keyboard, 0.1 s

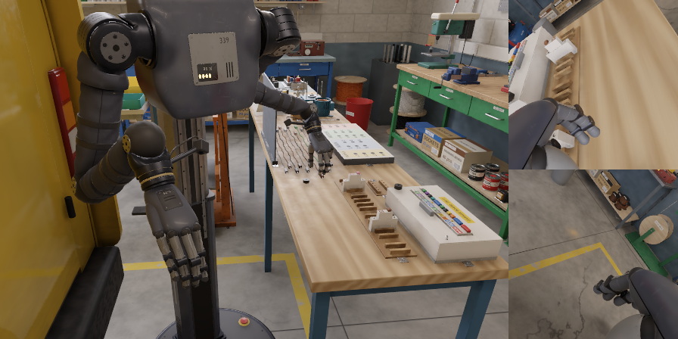R -124 423 548, 0 100 0, 56 0 -83, 96, tips 15 -12 123, 21 106 124, 4 106 125, -13 107 122, -28 104 102. L 240 589 1314, 0 100 0, -40 0 92, 59, tips 15 -10 124, 23 -84 125, 6 -84 126, -10 -40 66, -21 -39 59. Base. Camera 664, 0 41 91, 100 0 0

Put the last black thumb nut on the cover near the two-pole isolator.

L> a7 f5 w5 x1
